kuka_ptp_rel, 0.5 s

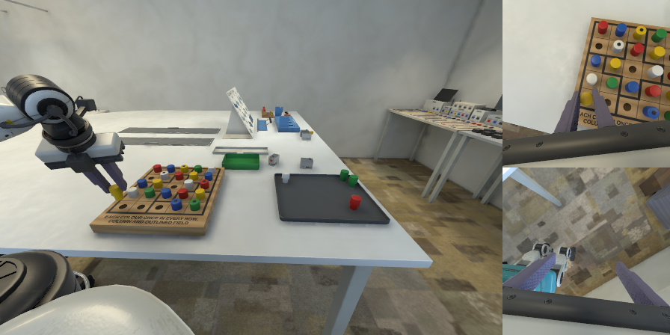R joints 2 139 25 95 -36 104 -158, 328 -339 275, 0 0 -100, 0 -100 0, 128. L joints 85 135 -60 125 -92 94 52, 176 618 100, 20 37 -90, 89 -46 0, 26. Torso joints 378. Base. Head 45 28. Camera 135 64 376, 63 62 -46, 70 -71 0

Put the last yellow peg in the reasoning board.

L: PTP_REL {A1 0.53, A2 1.14, A3 -5.34, A4 1.92, A5 -2.82, A6 -3.87, A7 1.41}
L: GRIP(16.9)
